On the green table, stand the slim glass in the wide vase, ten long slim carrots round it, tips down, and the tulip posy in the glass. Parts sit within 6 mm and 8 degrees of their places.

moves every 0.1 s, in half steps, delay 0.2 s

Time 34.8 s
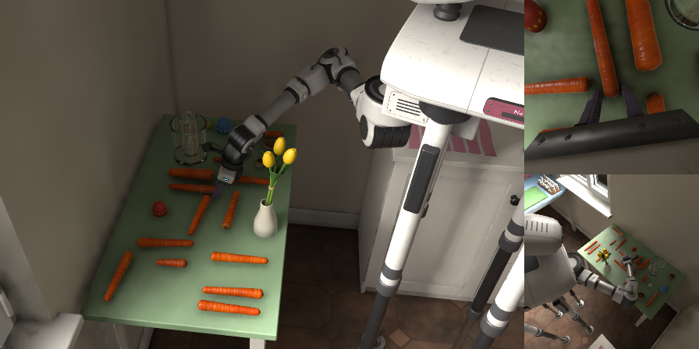C541 R475784556466594502512502599036e562696606

R501500502500500500496
R500500500
R500500500500500500497
hold
R500500500500500500497
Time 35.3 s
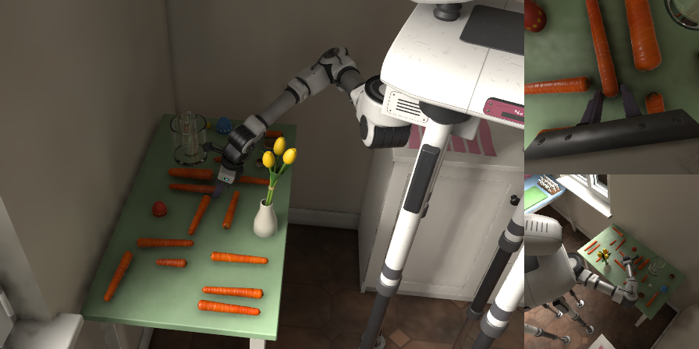C541 R475784556466594502512502599028e562696606

hold
R500500500500500500497
hold
hold
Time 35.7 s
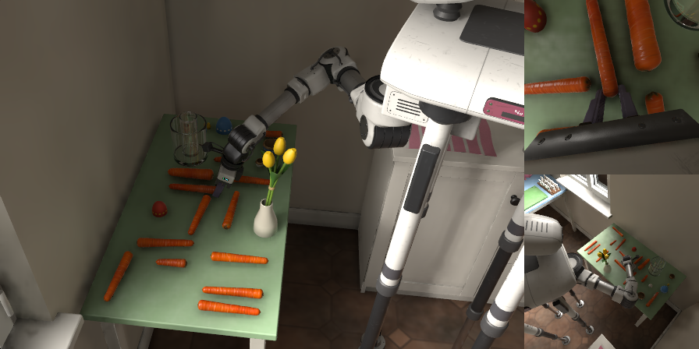C541 R475784556466594502512502599025e562696606

R500496500500500500496
R497478500501500504509
R494458500501500507500
R486436502502500512500
R477420504502500514500e507458502
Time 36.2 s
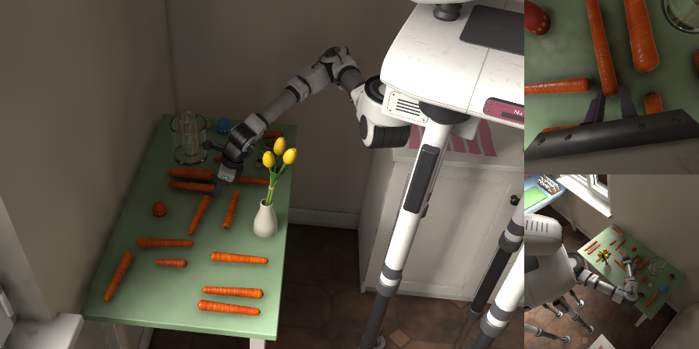C541 R474781556464593502512502599024e562695606

R466418503502500514500
R454422505502500514500
R443432507502500514500
R440442507502500514500
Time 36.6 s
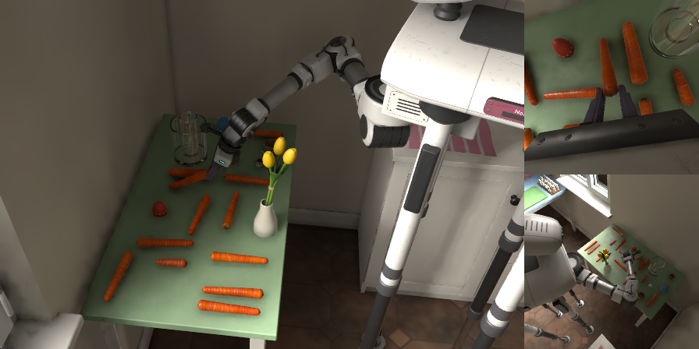C541 R469765557455589504512502599025e564687607

R446456507502500514500
R460472505501500510500
R477486504
R493496501501500502500
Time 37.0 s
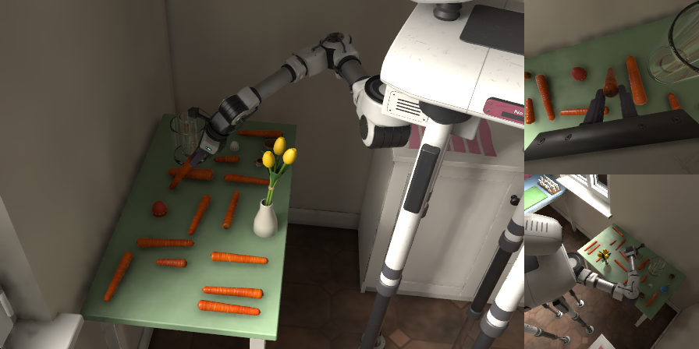C541 R457754558447585505512502599025e561684606

hold
hold
R500498500500500500504
R500494500
